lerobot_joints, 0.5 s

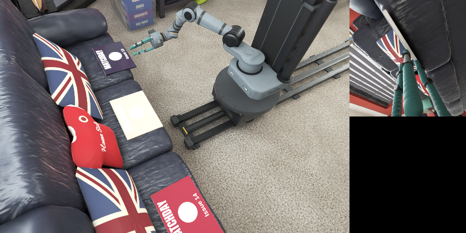R joints 78 -20 70 85 -38 -89 128, 603 -493 422, 100 4 -6, -5 -19 -98, 42. Torso joints 194. Base. Camera 924 666 1443, -26 -48 -84, -88 47 1
{"j1.pos": 78.4, "j2.pos": -20.0, "j3.pos": 70.2, "j4.pos": 85.1, "j5.pos": -37.8, "j6.pos": -89.3, "j7.pos": 127.7, "grip.pos": 33, "t1.pos": 194.2, "forward.pos": 0.0, "left.pos": 0.0, "turn_left.pos": 0.0}

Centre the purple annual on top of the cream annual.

{"j1.pos": 75.7, "j2.pos": -18.8, "j3.pos": 84.3, "j4.pos": 73.9, "j5.pos": -25.5, "j6.pos": -101.9, "j7.pos": 138.8, "grip.pos": 33, "t1.pos": 194.3, "forward.pos": 0.2, "left.pos": 0.0, "turn_left.pos": 0.0}
